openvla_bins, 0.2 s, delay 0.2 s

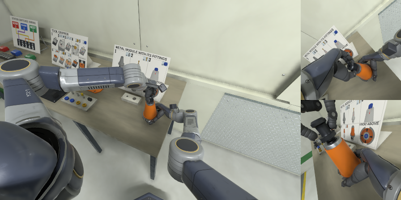R -3 87 773, -84 44 32, -12 -72 68, 88, tips 14 -6 124, 22 99 124, 5 94 125, -12 91 122, -28 93 108. L -1 -12 662, 0 67 74, -41 67 -61, 24, tips 15 -27 124, 24 -66 125, 7 -66 125, -10 -40 65, -21 -39 58. Base. Head 23 48. Camera 699, 0 -67 -74

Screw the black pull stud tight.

128 128 128 128 128 128 196 129 128 129 128 128 128 128 128 128 128 128 128 128 128 128 128 128 128 128 71 64 61 128 126 128 128 129 128 128 130 128 128 128 128 128 128 128 128 128 128 128 128
